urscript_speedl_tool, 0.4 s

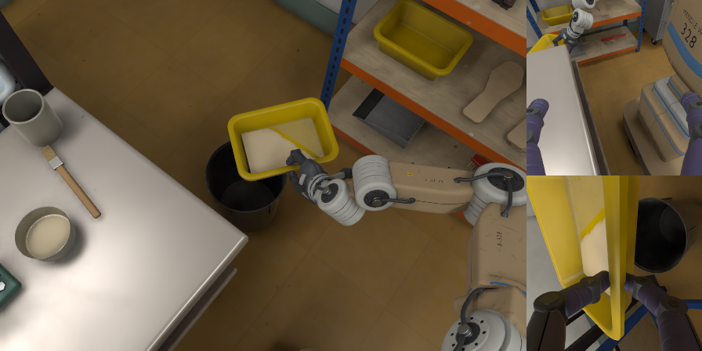R 76 950 443, -32 71 63, 15 69 -71, 1, tips 0 -9 145, 0 8 146. L -196 613 -78, 71 54 46, 54 1 -84, 126, tips 0 75 146, 0 -74 147. Camera 1516, 1 91 41, 100 -1 0

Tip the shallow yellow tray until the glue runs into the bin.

speedl(in_tool([0.116, 0.126, 0.138, -0.26, 0.12, -0.36]), a=5) # right
rq_move(255) # right
set_thumb([0.000, 0.000, 0.000]) # right
set_index([0.000, 0.000, 0.000]) # right
speedl(in_tool([0.000, 0.000, 0.000, 0.00, 0.00, 0.00]), a=5) # left
rq_move(0) # left
set_thumb([0.000, 0.000, 0.000]) # left
set_index([0.000, 0.000, 0.000]) # left
